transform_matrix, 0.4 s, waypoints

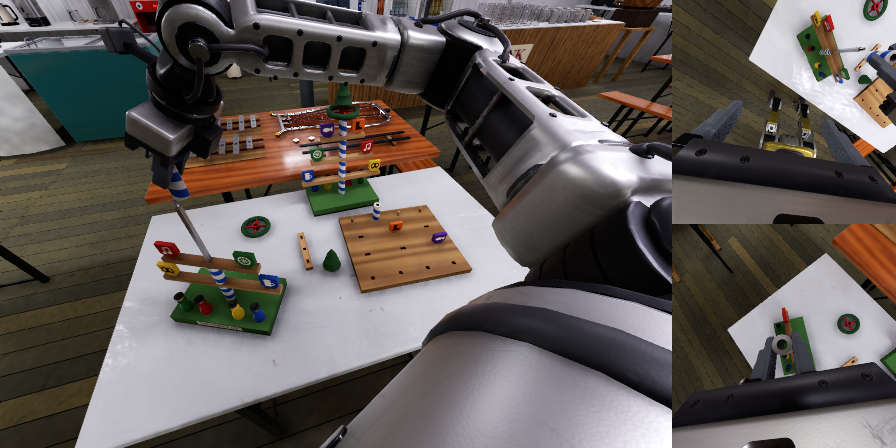R 498 -47 393, 42 39 -82, 68 -74 0, 22. L 385 120 502, 0 0 -100, 0 -100 0, 110. Base. Head -38 45. Camera 104 -50 597, 56 -43 -71, -61 -79 0
right matrix: 0.601 0.677 0.424 0.498 0.555 -0.736 0.389 -0.047 0.575 0.002 -0.818 0.393; gripper: 0.022
left matrix: 1.000 0.001 0.001 0.385 0.001 -1.000 0.001 0.120 0.001 -0.001 -1.000 0.502; gripper: 0.110
base: 0.000 0.000 0.000
head: -0.658 0.787

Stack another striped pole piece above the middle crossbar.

right matrix: 0.603 0.677 0.422 0.511 0.558 -0.736 0.384 -0.033 0.570 0.004 -0.822 0.376; gripper: 0.000
left matrix: 1.000 0.001 0.001 0.385 0.001 -1.000 0.000 0.120 0.001 0.000 -1.000 0.502
